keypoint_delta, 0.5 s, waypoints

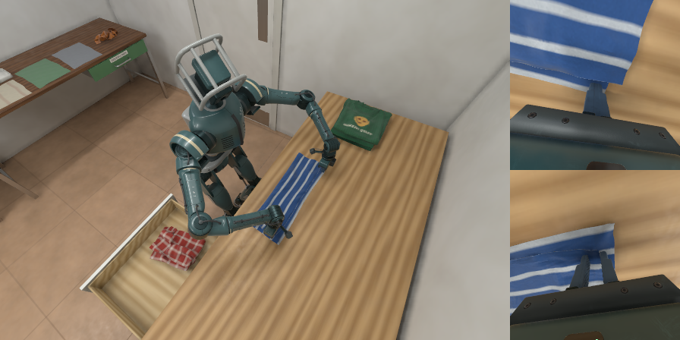R 51 1087 394, 0 100 0, -55 0 -83, 21. L 349 1088 753, 0 100 -1, 55 0 83, 0. Base. Camera 1902, -3 82 57, 100 4 0

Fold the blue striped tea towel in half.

R496503492492500490506500511 L500506500 B500500500
